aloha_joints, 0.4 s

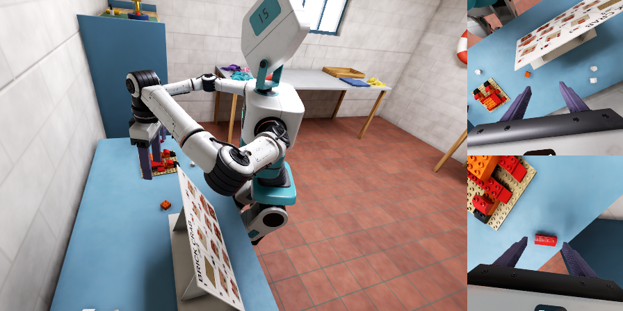R joints 85 27 -99 49 -86 78 -34, 614 -272 806, 0 0 -100, 83 -56 0, 92. L joints 120 63 -95 101 -72 108 -140, 419 340 1076, 0 0 -100, 0 100 0, 74. Torso joints 331. Base. Camera 201 873 1533, -4 -81 -58, -99 -4 12
[2.093, 1.096, -1.660, 1.756, -1.261, 1.888, -2.441, 0.58, 1.478, 0.473, -1.732, 0.862, -1.504, 1.361, -0.592, 0.72, 0.331, 0.000, 0.000, 0.000]

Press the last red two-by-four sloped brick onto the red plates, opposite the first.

[2.092, 1.095, -1.660, 1.754, -1.261, 1.889, -2.440, 0.58, 1.464, 0.471, -1.732, 0.852, -1.507, 1.347, -0.604, 0.61, 0.331, 0.000, 0.000, 0.000]
